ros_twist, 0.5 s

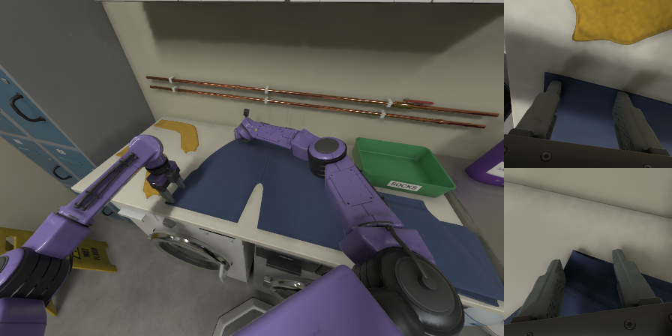R 807 -308 21, 73 -14 -66, -20 -98 0, 55. L 589 61 15, -6 -6 -100, 75 -66 0, 60. Base. Head -26 46. Camera 121 -35 534, 63 -30 -72, -43 -90 0

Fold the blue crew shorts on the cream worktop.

right_twist: {linear: {x: -0.001, y: 0.000, z: 0.000}, angular: {x: 0.00, y: 0.00, z: 0.00}}
right_gripper: {position: 0.049}
left_twist: {linear: {x: 0.001, y: 0.000, z: -0.001}, angular: {x: -0.01, y: 0.01, z: 0.00}}
left_gripper: {position: 0.056}
cmd_vel: {linear: {x: 0.000, y: 0.000}, angular: {z: 0.000}}
head: {pan: 0.00, tilt: 0.00}
